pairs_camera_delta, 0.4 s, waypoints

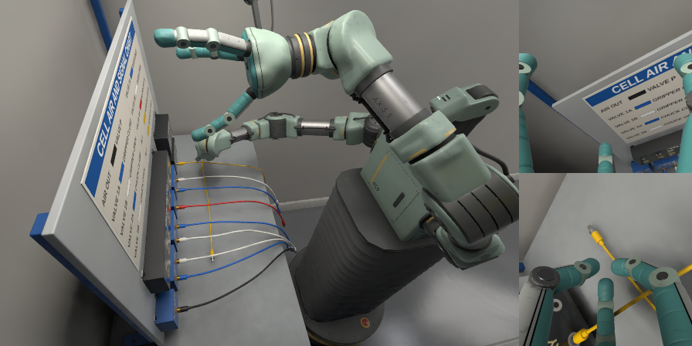R -233 -85 1134, -29 8 95, 26 97 0, 15, tips 0 -16 147, 13 8 147, -13 8 147. L -105 -134 376, -97 21 -6, -20 -73 65, 142, tips 0 82 147, 71 -41 147, -71 -41 147. Base. Camera 1732, 8 -67 -74

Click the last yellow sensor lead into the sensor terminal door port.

R: position x=-21 y=+4 z=+33 rotation rx=+4.7 ry=+1.1 rz=+5.0 grip=-1 index index_x=+0 index_y=+0 index_z=+0 middle middle_x=+0 middle_y=+0 middle_z=+0 | L: position x=+0 y=-1 z=+0 rotation rx=+0.1 ry=+0.3 rz=-0.2 | base forward=+0 left=+0 turn_left=+0.0
